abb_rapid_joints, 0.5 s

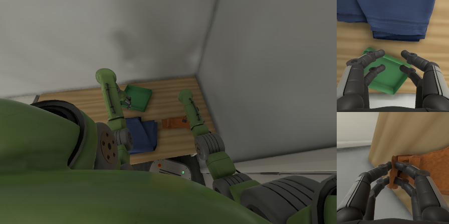R joints -28 4 53 29 85 163 69, 423 -109 65, -31 -53 -79, 38 69 -62, 0, tips 18 -6 148, 18 10 146, -18 7 145, -18 -10 148. L joints 33 -24 76 61 61 -149 -37, 403 405 156, 0 0 -100, -41 91 1, 32, tips 18 24 147, 18 -24 146, -18 -24 146, -18 24 146. Torso joints 744. Base. Camera 96 18 792, 46 12 -88, 26 -97 0
T_ROB_R: MoveAbsJ [-27.9,4.1,52.8,29.1,85.3,162.6,69.5], vmax, fine, tool0;
T_ROB_R: g_MoveTo 0.3;
T_ROB_R: Set_thumb [18.4,-6.3,147.8];
T_ROB_R: Set_index [18.4,10.1,146.4];
T_ROB_R: Set_middle [-18.4,6.7,144.8];
T_ROB_R: Set_ring [-18.4,-10.0,147.6];
T_ROB_L: MoveAbsJ [32.5,-23.6,75.8,61.2,60.8,-149.3,-37.2], vmax, fine, tool0;
T_ROB_L: g_MoveTo 31.9;
T_ROB_L: Set_thumb [18.1,23.7,146.5];
T_ROB_L: Set_index [18.4,-24.1,146.1];
T_ROB_L: Set_middle [-18.4,-24.5,146.2];
T_ROB_L: Set_ring [-18.4,23.6,146.2];
Set_torso [743.9];
Set_base [0.0,0.0,0.0];

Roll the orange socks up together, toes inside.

T_ROB_R: MoveAbsJ [-32.1,34.2,23.0,14.3,89.4,155.6,82.8], vmax, fine, tool0;
T_ROB_R: g_MoveTo 0.0;
T_ROB_R: Set_thumb [18.4,24.9,127.8];
T_ROB_R: Set_index [18.4,-29.1,120.2];
T_ROB_R: Set_middle [-18.4,-28.2,120.8];
T_ROB_R: Set_ring [-18.4,31.1,118.7];
T_ROB_L: MoveAbsJ [32.6,-24.0,76.9,60.7,61.5,-150.0,-36.6], vmax, fine, tool0;
T_ROB_L: g_MoveTo 32.1;
T_ROB_L: Set_index [18.4,-25.0,146.5];
T_ROB_L: Set_middle [-18.4,-24.9,146.2];
T_ROB_L: Set_ring [-18.4,24.2,146.1];
Set_torso [740.0];
